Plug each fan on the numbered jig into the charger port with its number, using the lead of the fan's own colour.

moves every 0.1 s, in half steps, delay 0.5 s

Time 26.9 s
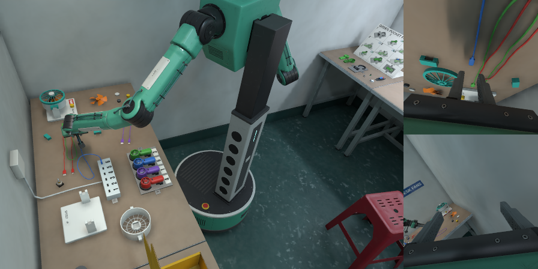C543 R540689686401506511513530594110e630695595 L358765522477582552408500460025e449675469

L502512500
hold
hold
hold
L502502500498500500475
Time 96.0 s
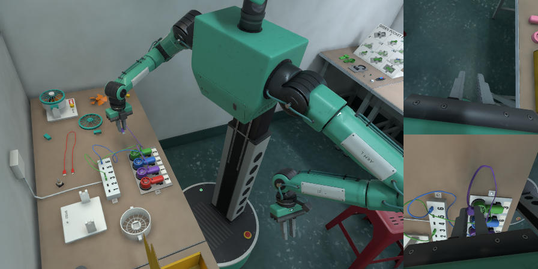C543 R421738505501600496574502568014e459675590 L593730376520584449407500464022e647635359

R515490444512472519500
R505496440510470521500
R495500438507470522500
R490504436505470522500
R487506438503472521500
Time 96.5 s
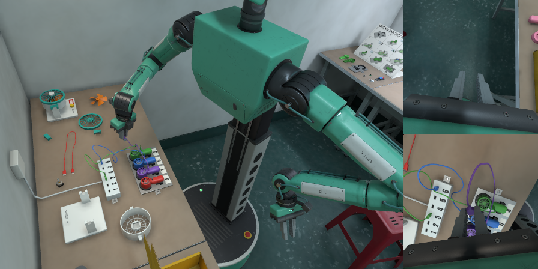C543 R426734489483598509551501586014e451684576 L593730376520584449407500464022e647635359

R483508437503472523500
R484508435503470523500
R484506433503468523500
R486506435503470523500
R485512439503470523500
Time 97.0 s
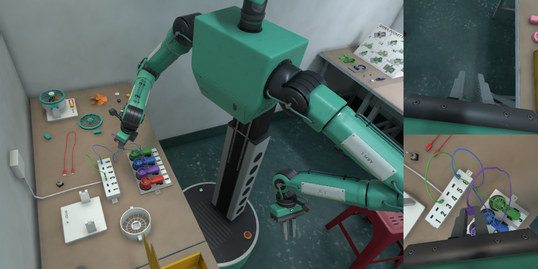C543 R424734472462592509526502596014e445690561 L593730376520584449407500464022e647635359

R486520444501470525500
R488530452497470524500
R490542461495470523500
R491548465495470521500
R490552469495470521500
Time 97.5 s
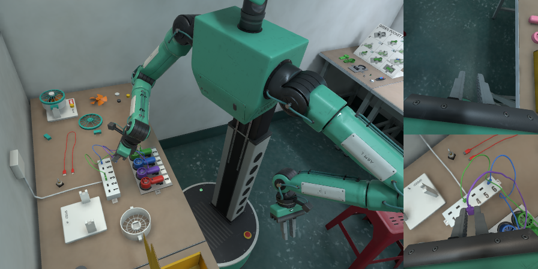C543 R420737455442581499499500600014e441692548 L593730376519584449407500464022e647635359

R492552474493472521500
R494552480494474519500
R499544487495480513500
R501532496496488507500
R502518500497494503500
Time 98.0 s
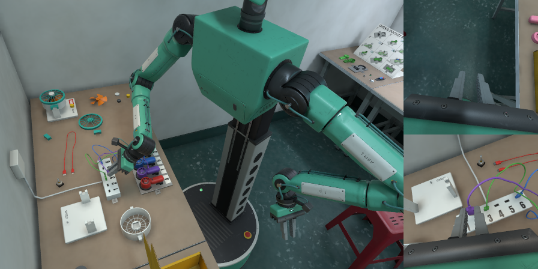C543 R417746444429569482475500597014e440693545 L593730376519584449407500464022e647635359

R500510502
R500502502
hold
hold
hold
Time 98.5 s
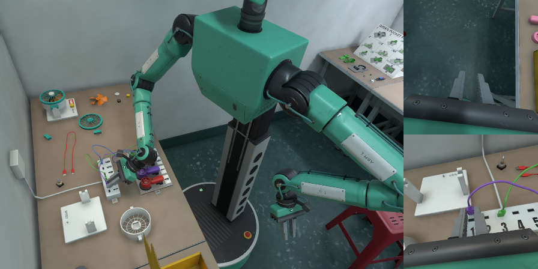C543 R416758440426558467459499591014e442694545 L593730376519584449407500464022e647635359

R506506501500500502500
R511512498499500504500
R510512500
R504508501
R500510502
R500512502
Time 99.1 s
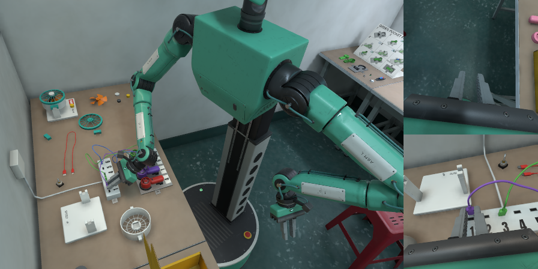C543 R416759440425557467459499591014e442694544 L593730376519584449407500464022e647635359

R502516502
R501522504500500498500
R501528504
R499532504504500493500
R499528504504500493500
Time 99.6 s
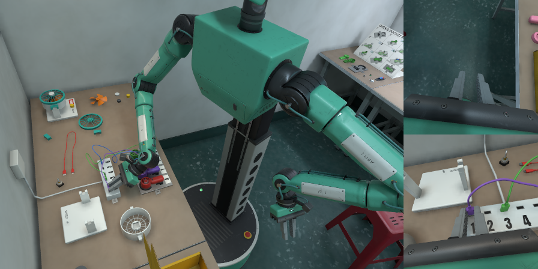C543 R417762439424556466459499591014e444695543 L593730376519584449407500464022e647635359

R501522504
R501514504503500497500
R501504504
R499500504503500497500
R499496504
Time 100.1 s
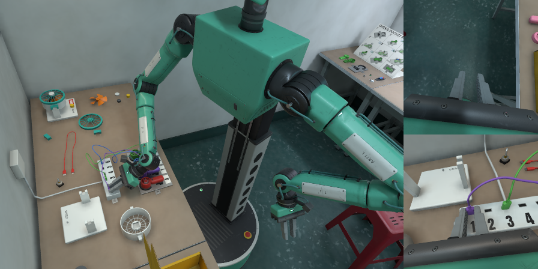C543 R417764439424555466459499591014e445696542 L593730376519584449407500464022e647635359

hold
R501494504500500500500
hold
hold
R501498504500500502511
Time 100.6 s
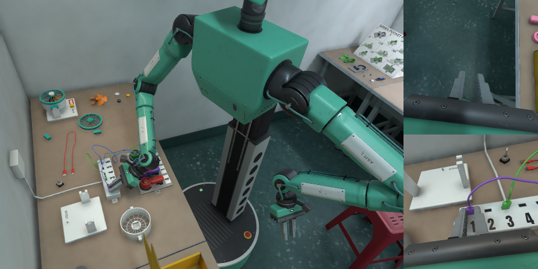C543 R417764439424556466459499591014e444696543 L593730376520584449407500464022e647635359

hold
R508492508502504498500
R516482510503508495500
R523466515505514489500
R524454522506518483500
R511448523505524479500
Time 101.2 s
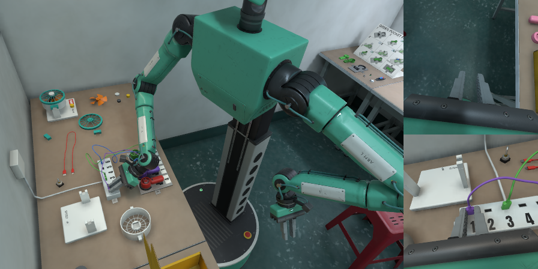C543 R417764439425556466459500591025e444696543 L593730376519584449407500464022e647635359

R495450521505526479500
R481452520505526477500
R473454521506526475500
R467460519504528474500
R465466521501528476500
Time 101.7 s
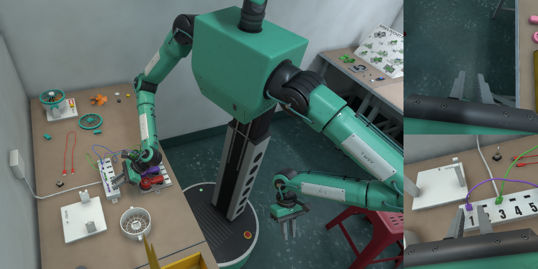C543 R422756443427565476469500595025e445696545 L593730376519584449407500464022e647635359

R460476524499528475500
R454484525497528475500
R451488526497528475500
R449490526495526474500
R449490526495526474500
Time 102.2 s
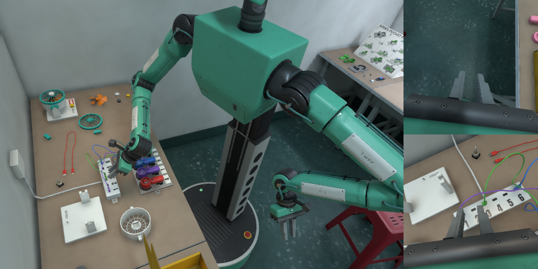C543 R416745448440580495492501600025e441694544 L593730376519584449407500464022e647635359

R449490526495528474500
R452488524495528474500
R452488524495528474503e492496492
R452492524493528476500
R452496522491526477500
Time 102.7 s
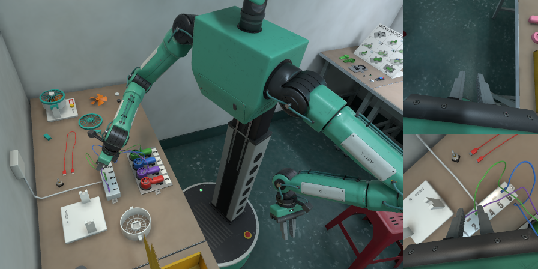C543 R404741454460592504516502599025e437691544 L593730376519584449407500464022e647635359

R451498520488526479500
R451502520486528479500
R451508520486528479500
R451510520484526480500
R451508520484526482500
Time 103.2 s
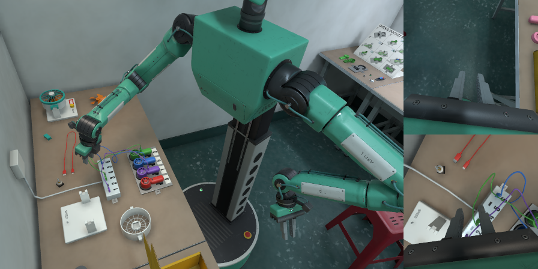C543 R391739460484599506541501591028e435689543 L593730376519584449407500464022e647635359

R449508519484528482500
R449508519484528480500
R449508517482528480500
R453514516482528482500
R460522514481526484500
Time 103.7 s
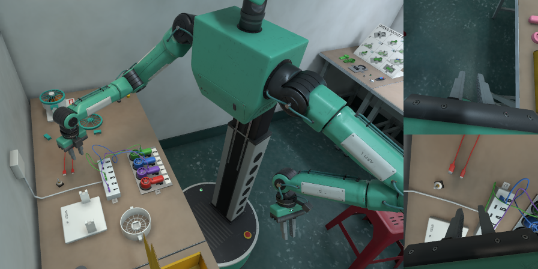C543 R377741465505600493563502577028e433688542 L593730376519584449407500464022e647635359

R467534511481526485500
R472542508480526487500
R476548505480528489500
R476550505478528489500
R483550502479524491500
